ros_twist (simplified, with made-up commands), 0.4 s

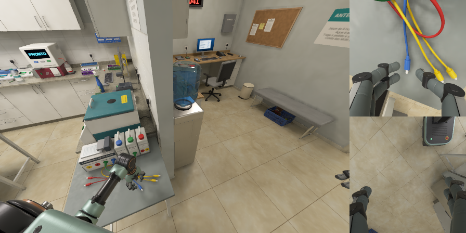R 395 -488 1301, 0 0 -100, 0 100 0, 126, tips 0 -75 146, 12 74 147, -12 74 147. L 351 314 885, -4 -6 -100, 88 -48 0, 27, tips 0 23 146, 12 -22 147, -12 -21 146. Base. Head 15 40. Camera 135 21 1655, 74 20 -64, 26 -97 0

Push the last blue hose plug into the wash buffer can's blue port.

right_twist: {linear: {x: 0.000, y: 0.000, z: 0.000}, angular: {x: 0.00, y: 0.00, z: 0.00}}
right_gripper: {position: 0.126}
right_thumb: {thumb_x: 0.000, thumb_y: 0.000, thumb_z: 0.000}
right_index: {index_x: 0.000, index_y: 0.000, index_z: 0.000}
right_middle: {middle_x: 0.000, middle_y: 0.000, middle_z: 0.000}
left_twist: {linear: {x: 0.002, y: 0.001, z: -0.042}, angular: {x: 0.01, y: -0.02, z: 0.00}}
left_gripper: {position: 0.017}
left_thumb: {thumb_x: 0.000, thumb_y: -0.020, thumb_z: -0.008}
left_index: {index_x: 0.000, index_y: 0.017, index_z: -0.005}
left_middle: {middle_x: 0.000, middle_y: 0.015, middle_z: -0.006}
cmd_vel: {linear: {x: 0.000, y: 0.000}, angular: {z: 0.000}}
head: {pan: 0.00, tilt: 0.00}
